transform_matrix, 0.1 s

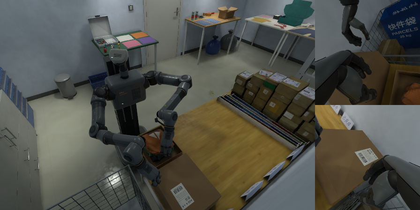R 745 -137 207, -4 2 -100, 88 47 -3, 29, tips 17 24 124, 26 70 125, 6 70 125, -15 69 121. L 632 13 206, 5 1 -100, -75 66 -3, 36, tips 17 -21 123, 26 -73 125, 6 -73 125, -15 -73 121. Base. Camera 1094 -300 1103, -64 36 -68, 49 87 0
right matrix: -0.467 0.883 -0.045 0.745 0.883 0.468 0.020 -0.137 0.039 -0.030 -0.999 0.207; gripper: 0.029; thumb: 0.017 0.024 0.124; index: 0.026 0.070 0.125; middle: 0.006 0.070 0.125; ring: -0.015 0.069 0.121
left matrix: -0.655 -0.754 0.048 0.632 -0.755 0.656 0.006 0.013 -0.036 -0.032 -0.999 0.206; gripper: 0.036; thumb: 0.017 -0.021 0.123; index: 0.026 -0.073 0.125; middle: 0.006 -0.073 0.125; ring: -0.015 -0.073 0.121
base: 0.000 0.000 0.000

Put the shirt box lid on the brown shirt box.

right matrix: -0.469 0.882 -0.045 0.745 0.882 0.471 0.023 -0.138 0.042 -0.029 -0.999 0.207; ring: -0.015 0.070 0.121
left matrix: -0.655 -0.754 0.048 0.632 -0.755 0.656 0.008 0.011 -0.037 -0.031 -0.999 0.206; thumb: 0.016 -0.021 0.123; middle: 0.006 -0.073 0.124
base: 0.000 0.000 0.009
